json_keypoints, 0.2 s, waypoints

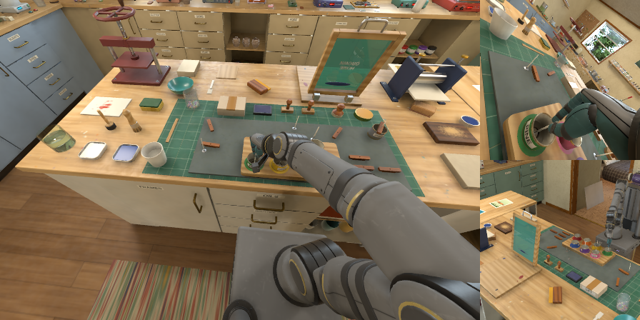R 384 151 96, 13 4 -99, 86 50 14, 0, tips 12 29 105, 14 45 106, 5 37 62. Base. Head 6 54. Camera 11 166 573, 58 6 -81, 10 -99 0
{"arm": {"points": [368.1, 145.7, 215.1, 375.6, 145.8, 94.9, 392.7, 155.7, 97.7], "thumb": [12.4, 28.9, 104.9], "index": [13.6, 45.0, 106.0], "middle": [5.5, 36.5, 61.7]}, "base": [0.0, 0.0, 0.000], "head": [0.102, 0.950]}

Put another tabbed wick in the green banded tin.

{"arm": {"points": [368.0, 146.4, 230.0, 372.4, 144.7, 109.3, 395.6, 158.2, 113.1], "thumb": [12.4, 23.8, 104.9], "index": [12.7, 53.0, 106.0], "middle": [5.5, 36.5, 61.4]}, "base": [0.0, -0.1, 0.000]}
